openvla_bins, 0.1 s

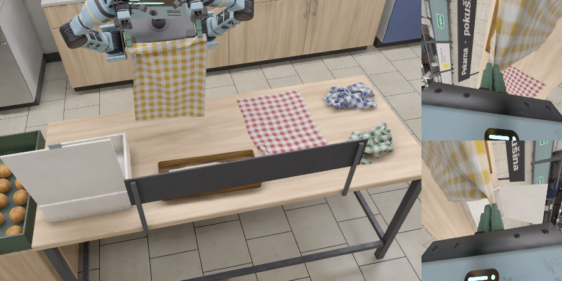R -333 -393 1627, 17 98 7, 12 5 -99, 2. L -45 -440 1663, 15 99 7, -12 -5 99, 2. Base. Camera 1386, -3 -70 -71

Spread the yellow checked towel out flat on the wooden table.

128 129 127 128 128 128 0 128 129 127 128 128 128 0 128 128 128
